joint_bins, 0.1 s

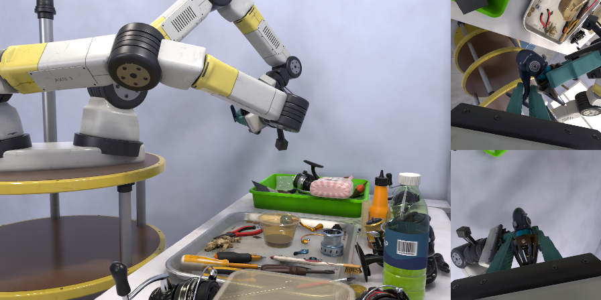R joints -49 87 44 51 34 82 40, 105 529 274, -99 16 -6, -11 -87 -47, 45. L joints 105 32 8 91 7 102 -43, 59 518 271, 27 -77 -58, 73 -23 65, 13. Camera 1144 -26 314, -90 41 -12, 41 91 1

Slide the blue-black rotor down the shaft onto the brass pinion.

128 128 128 128 128 128 128 83 128 128 128 128 128 128 128 0
